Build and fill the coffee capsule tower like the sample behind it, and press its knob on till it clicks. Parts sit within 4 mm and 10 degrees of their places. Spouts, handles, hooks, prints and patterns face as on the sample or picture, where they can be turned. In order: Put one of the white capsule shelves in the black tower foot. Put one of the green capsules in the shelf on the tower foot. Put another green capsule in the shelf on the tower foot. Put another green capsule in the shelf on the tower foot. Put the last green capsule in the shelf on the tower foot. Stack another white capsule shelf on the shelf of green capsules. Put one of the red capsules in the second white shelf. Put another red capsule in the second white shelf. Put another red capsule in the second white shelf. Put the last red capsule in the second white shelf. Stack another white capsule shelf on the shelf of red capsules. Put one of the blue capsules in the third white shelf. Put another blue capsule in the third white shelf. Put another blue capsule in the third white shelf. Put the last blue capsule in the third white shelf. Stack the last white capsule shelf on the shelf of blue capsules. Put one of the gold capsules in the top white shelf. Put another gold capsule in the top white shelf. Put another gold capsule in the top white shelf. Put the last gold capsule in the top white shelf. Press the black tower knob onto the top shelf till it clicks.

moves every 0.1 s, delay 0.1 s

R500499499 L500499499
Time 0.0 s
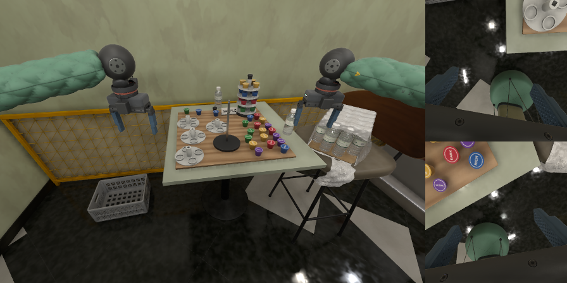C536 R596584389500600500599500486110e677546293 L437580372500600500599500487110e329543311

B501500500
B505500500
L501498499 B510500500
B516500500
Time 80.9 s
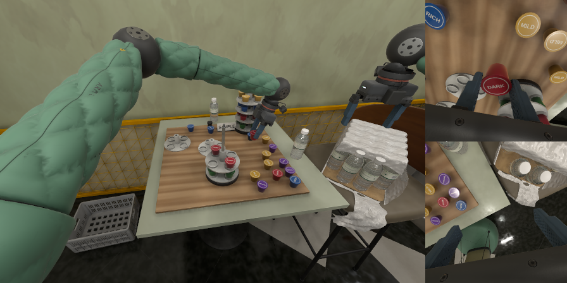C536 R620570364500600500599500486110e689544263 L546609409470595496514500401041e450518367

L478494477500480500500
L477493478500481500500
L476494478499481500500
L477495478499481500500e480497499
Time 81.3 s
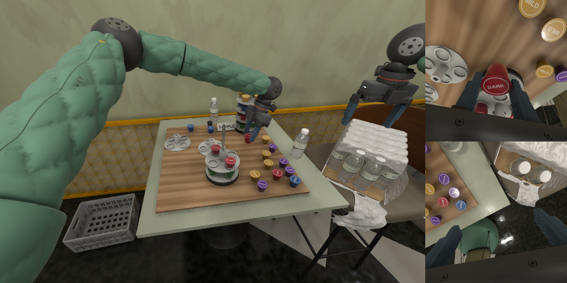C536 R620569364500600500599500486110e689544263 L538607400472595488541500409041e439513366

L477496479499480500500e480496498
L477497479500480500500e478496497
L476501480500481500500
L476502481500482500500
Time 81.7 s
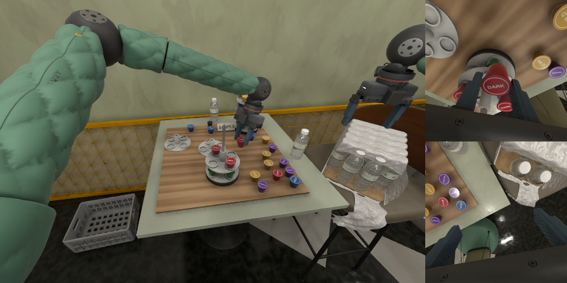C536 R620570364500600500599500486110e689544263 L529606392477595480565500424041e428510364

L480505485499487500500
L485507490499493500500
L492506495500497500500
L497501497
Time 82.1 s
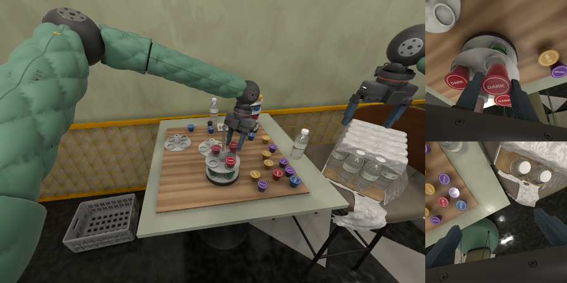C536 R620570364500600500599500486110e689544263 L521609386481595476578500438041e419510363

hold
L499498499500500500500
L499499500
L498503500
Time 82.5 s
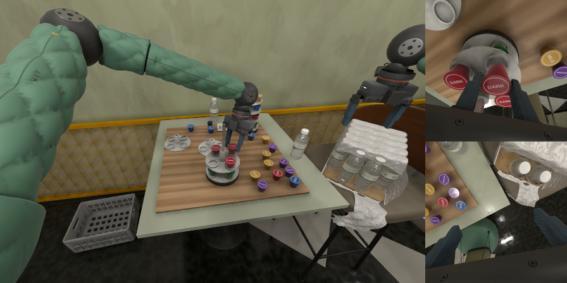C536 R620570364500600500599500486110e689544263 L520609385481595476579500439041e418510363

L498507500e508507504
L499509500
L499507500
L499505499
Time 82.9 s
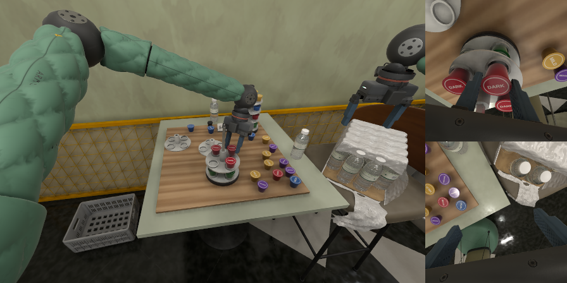C536 R620570364500600500599500486110e689544263 L520612386481595476579500439041e419511363

L499503499500500500513
L499501499
hold
hold
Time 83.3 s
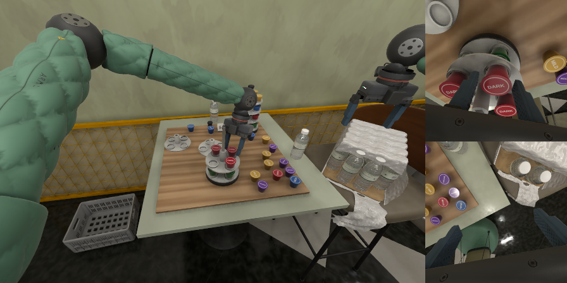C536 R620570364500600500599500486110e689544263 L520614386481595475579500439054e419512364

L499497499
L501490501
L505483503501500499500
L514480508503498498500
L522482512506496496500e517496501
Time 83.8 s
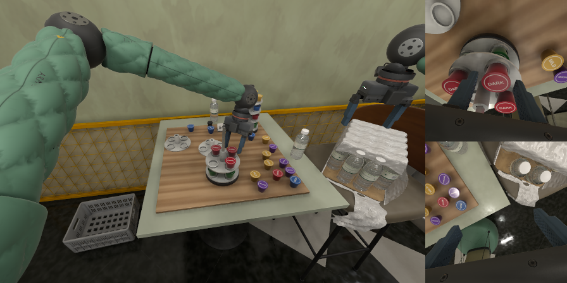C536 R620570364500600500599500486110e689544263 L521611386481595476579500439054e419511363

L528489511507495495500e520498502
L530497503508494494500e521501503
L535506492510493493500e524501503
L539513483512492492500e527498502
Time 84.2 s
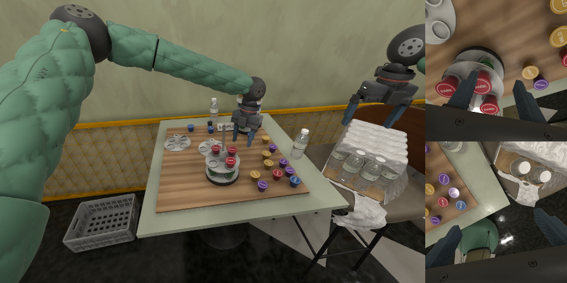C536 R620570364500600500599500486110e689544263 L532607390489598484583500444054e425508363

L542517476513492492500e532496501
L543518474514491492500e537495500
L541518474514491492500e541494498
L541519475514492493500e547493497
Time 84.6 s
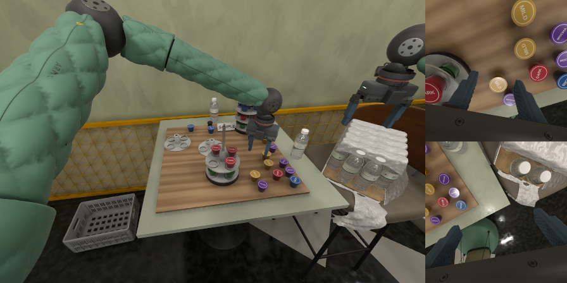C536 R620570364500600500599500486110e689544263 L549614382500600500589501454054e436504362

L535519480513493494500e547496496
L531518484511494495500e545499496
L522515490507495496500
L514511494504497498500
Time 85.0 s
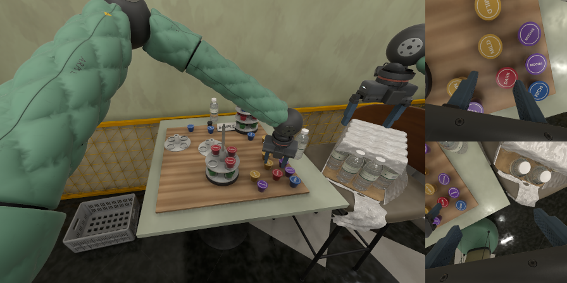C536 R620570364500600500599500486110e689544264 L564622374507598519593500464054e453499360

L505506498502499499500
hold
hold
hold
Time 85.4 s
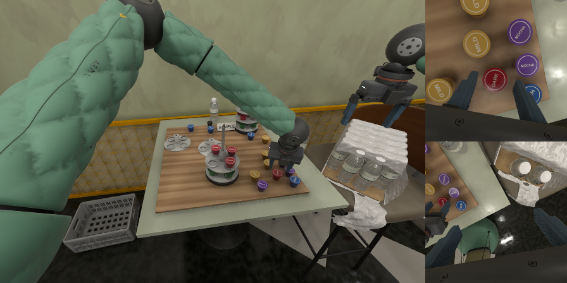C536 R620570365500600500599500486110e689544264 L568625373508597523594500466054e458500360

hold
hold
L499505499
L499512499
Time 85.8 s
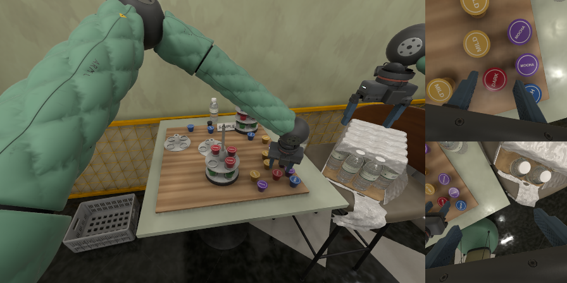C536 R620570364500600500599500486110e689544264 L568625373508597523594500466054e458500360

L499517499
L499516499e510515505
L499512498e510513504
L499507498e507510503
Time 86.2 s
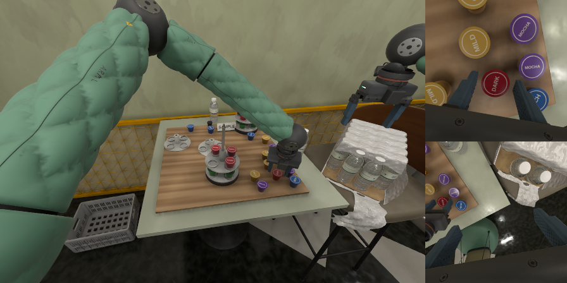C536 R620570364500600500599500486110e689544264 L568632373508597523594500466054e460504361

L499503499
hold
hold
L499498499500500500484
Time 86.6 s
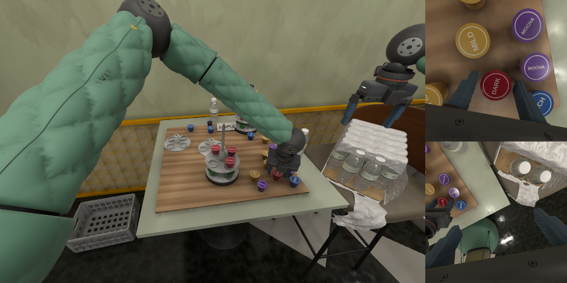C536 R620570364500600500599500486110e689544264 L568634373508597523594500466054e461505361

hold
hold
hold
L498493499
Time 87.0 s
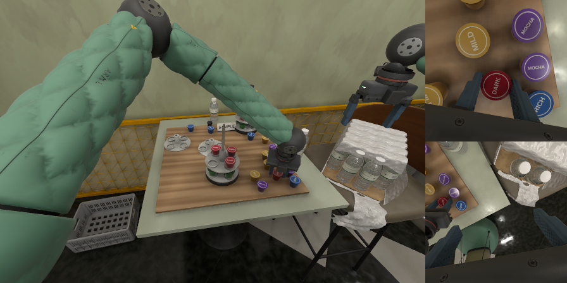C536 R620570364500600500599500486110e689544264 L568634373508597523594500466041e461505361

L496483499500501500496
L491474499500503500500
L485469497500507500500e479488498
L477469493500512500500e471486497
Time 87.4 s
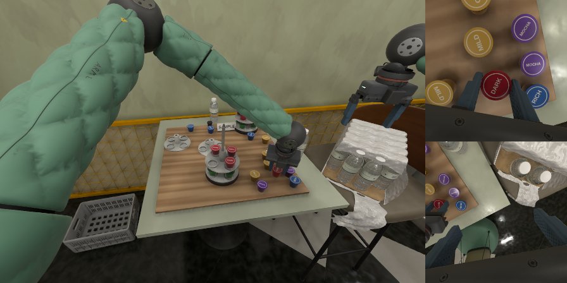C536 R620570364500600500599500486110e688544264 L566627372509597522593500463041e458502360

L470470487500516500500
L464474481500518500500
L462476478500519500500
L462478477500520500500e455494495
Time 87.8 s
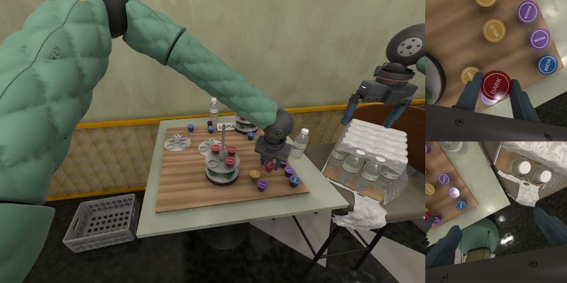C536 R620570364500600500599500486110e689544264 L554616367514597520582500443041e442494358

L461479477500520500500e454493493
L459480478499520500500e451497493
L458481481499519500500
L457483485500519500500
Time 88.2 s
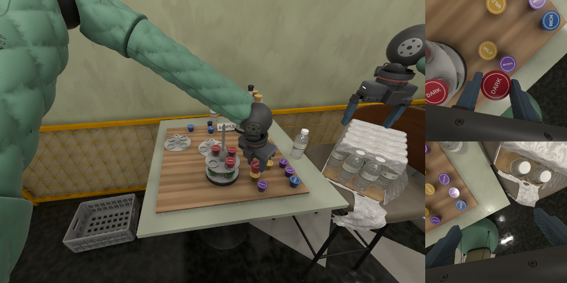C536 R620570365500600500599500486110e689544264 L538608358519597515563500422041e421490354

L455484490500520500500e445509489
L453485496500520501500e442512487
L453487502500519501500e443518487
L453491509500519500500e444522486
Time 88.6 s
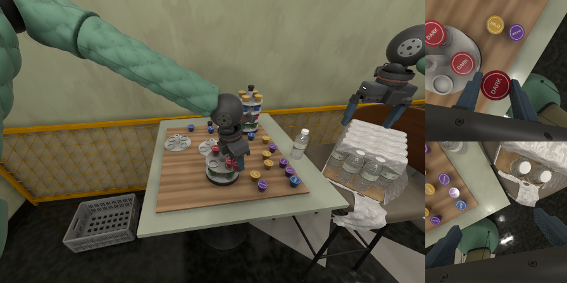C536 R620570365500600500599500486110e689544264 L520602355522597510539500408041e397491348

L454493514500520500500e447524486
L456496517500520500500e454527487
L460498519500518501500e461526489
L470502520500515501500e475523495
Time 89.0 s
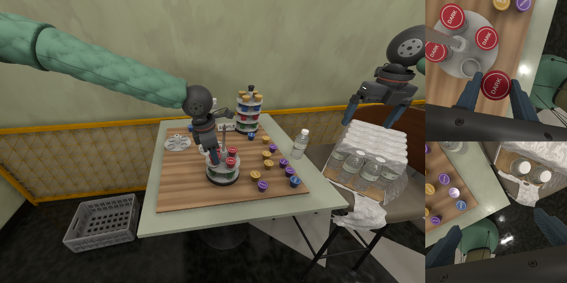C536 R621570365500600500599500486110e690544263 L502600361525597503512500401041e374500341

L484506519500512500500e490518502
L500512517500511500500
L513516516501511500500
L517517513501509500500
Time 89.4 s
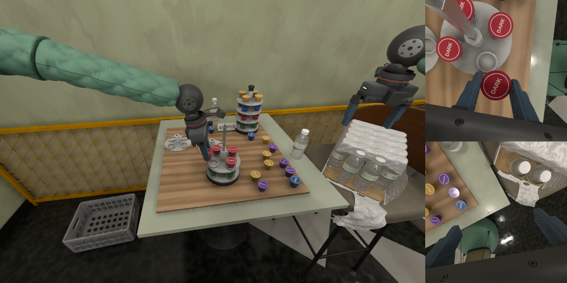C536 R621570365500600500599500486110e690544263 L497603369524597498494500400041e368507340

L514515509500506500500
L507511505
L502504501
hold
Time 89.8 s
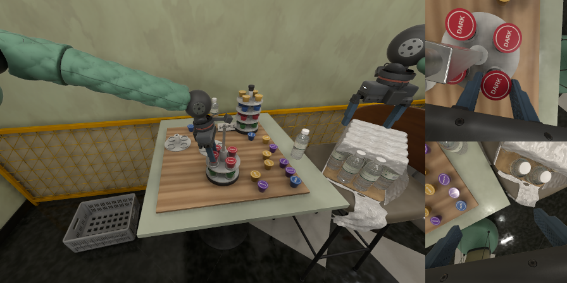C536 R621570364500600500599500486110e690544263 L502609372524597496486499401041e374511346

hold
hold
L499502500500497500500
L499504500500493500500e505499503
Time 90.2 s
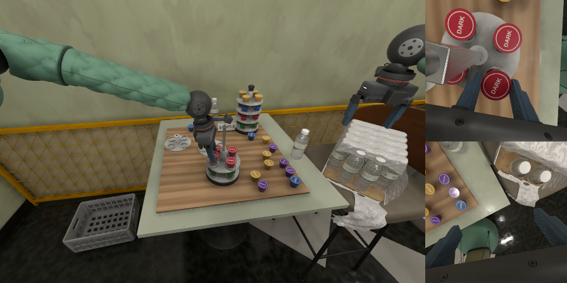C536 R621570365500600500599500486110e690544263 L502609373524597497487500401041e374512347

L499504499501490500500
L499503499501490500500
L498504499500493500500
L498505499500495500500
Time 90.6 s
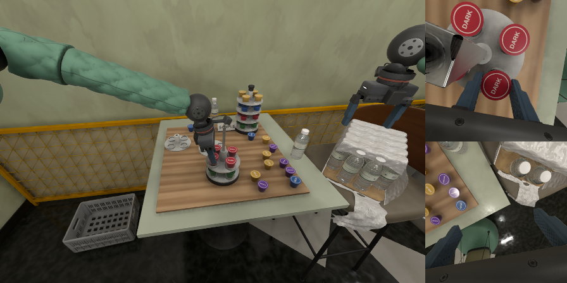C536 R621570365500600500599500486110e690544263 L502612373524597500500500400041e375510346

L499505499
L500504499
L499502499
L499501499500500499514
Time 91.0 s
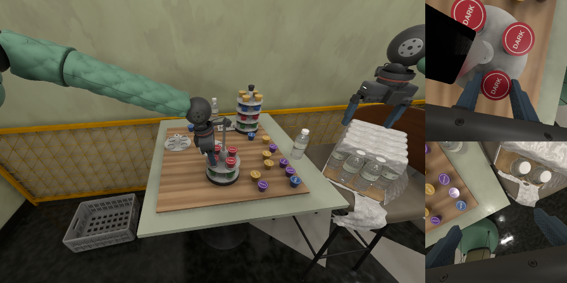C536 R621570365500600500599500486110e690544263 L502614373524597501503500400041e375510347

L499500499
hold
hold
L499497499
L499490499
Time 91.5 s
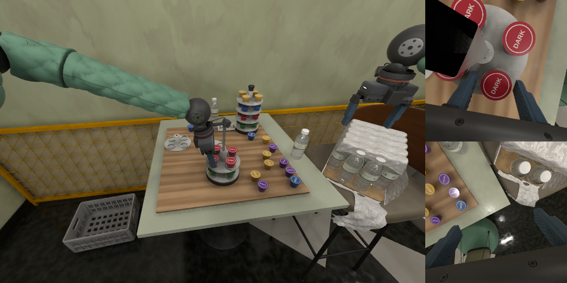C536 R621570365500600500599500486110e690544263 L502614373525597501503500400055e375511347

L498482498e500494498
L496478498500501499500e496494495
L494480500500501498500
L491484508500502496500
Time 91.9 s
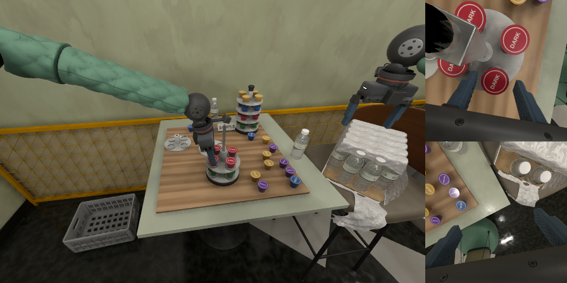C536 R621570364500600500599500486110e690544263 L502609372525597501503500400055e373509345

L489489519500503494489
L487493531500505491500e481525497
L486496541500506489500e481531499
L489501546499506488500e488535504
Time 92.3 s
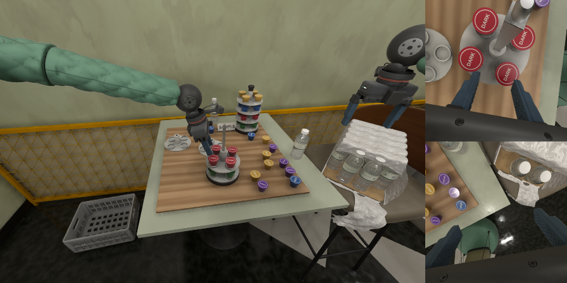C536 R621570365500600500599500486110e690544264 L498604380533594499498500400044e365514342

L495507547499506488500e495537509
L503514547499506487500e504541515
L509518546499506487500e512544520
L513521542499506488500e517545522
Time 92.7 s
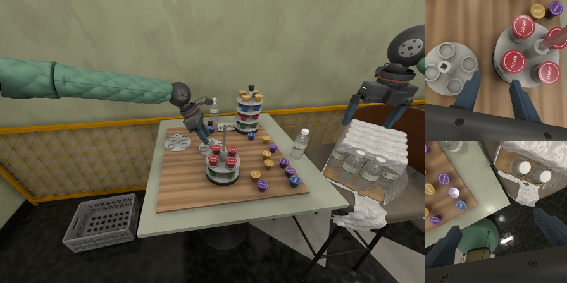C536 R621570365500600500599500486110e690544263 L496607399548587494489499401044e362528344

L514522540499506488500e519545521
L512521535499506489500e520542519
L508518529499504491500e519536516
L504514521499503494500
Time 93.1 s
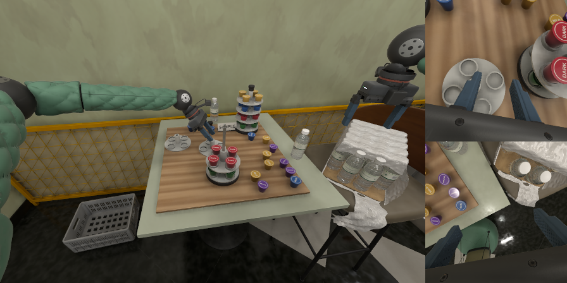C536 R621570364500600500599500486110e690544263 L501616416561578487480499402044e367544350

L500510513500501496500
L499505505
hold
hold
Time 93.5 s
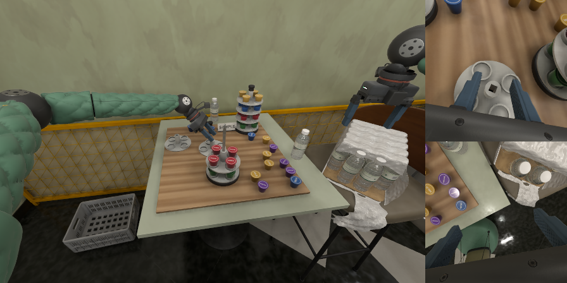C536 R621570364500600500599500486110e690544262 L502621423565574485477500403044e370552353

hold
L499504500
L499510500
L499513500
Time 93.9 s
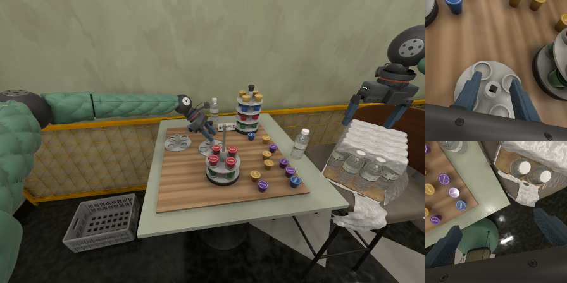C536 R621570364500600500599500486110e690544263 L502622423565574485478500403044e370552353

L499513499
L499513499e509510506
L499514499e508509505
L499510499
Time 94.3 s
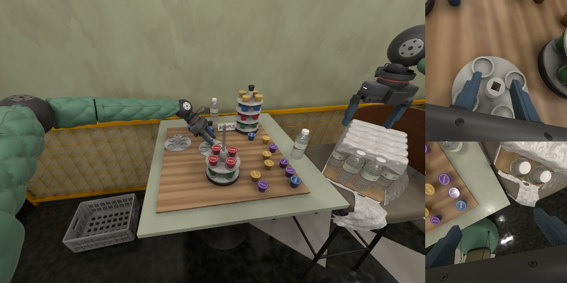C536 R621570364500600500599500486110e690544263 L502628423565574485478500403044e371555353

L499507499
hold
hold
L499498499500501500478
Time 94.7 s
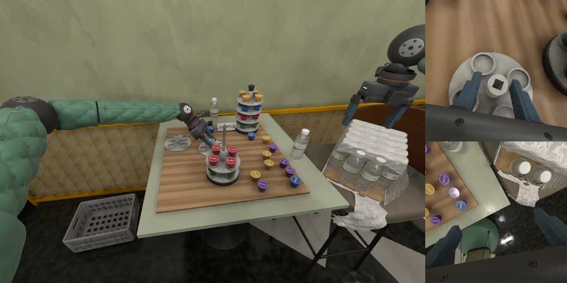C536 R621570364500600500599500486110e690544263 L502632423565574485478500403044e371557353

hold
L499499500500500500500
hold
L499497499
